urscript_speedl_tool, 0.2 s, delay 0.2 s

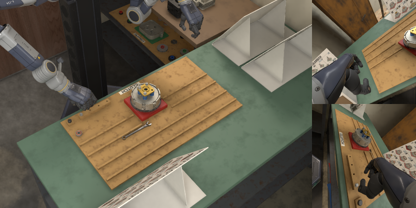R -247 1229 1020, 4 100 -1, 100 -4 -6, 9, tips 18 30 106, 18 64 108, 6 43 74, -10 40 66, -22 39 60. L 178 1101 1332, 0 100 0, -62 0 79, 24, tips 16 -20 106, 16 -74 108, 6 -44 74, -10 -40 66, -22 -39 59. Base. Camera 1303, 3 76 65, 100 -3 0

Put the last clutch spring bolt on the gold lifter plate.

speedl(in_tool([0.000, -0.008, 0.007, 0.00, 0.04, -0.09]), a=5) # right
rq_move(232) # right
set_thumb([0.000, 0.000, 0.000]) # right
set_index([0.000, 0.000, 0.000]) # right
set_middle([0.000, 0.000, 0.000]) # right
set_ring([0.000, 0.000, 0.000]) # right
set_little([0.000, 0.000, 0.000]) # right
speedl(in_tool([0.000, -0.002, 0.001, 0.00, 0.00, 0.00]), a=5) # left
rq_move(190) # left
set_thumb([0.000, 0.000, 0.000]) # left
set_index([0.000, 0.000, 0.000]) # left
set_middle([0.000, 0.000, 0.000]) # left
set_ring([0.000, 0.000, 0.000]) # left
set_little([0.000, 0.000, 0.000]) # left
set_base([0.000, 0.000, 0.00])
